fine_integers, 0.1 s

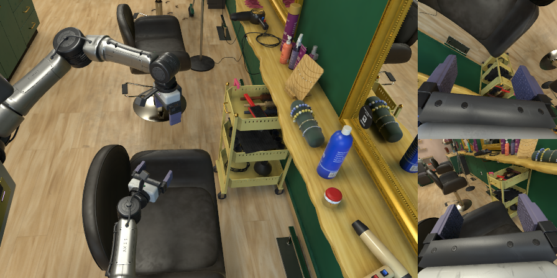R 531 128 145, 56 83 0, 83 -56 0, 94. L 594 252 304, 0 0 -100, -35 94 0, 94. Base. Camera 525 -572 1008, 18 68 -71, 98 -21 5
53105,12823,14527,-16286,-8699,-16314,9377,59370,25219,30412,5565,-30901,41,9400,0,0,0

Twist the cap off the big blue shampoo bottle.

53200,12831,14571,-16279,-8706,-16315,9377,59450,25226,30474,5565,-30906,42,9400,4690,-498,-73
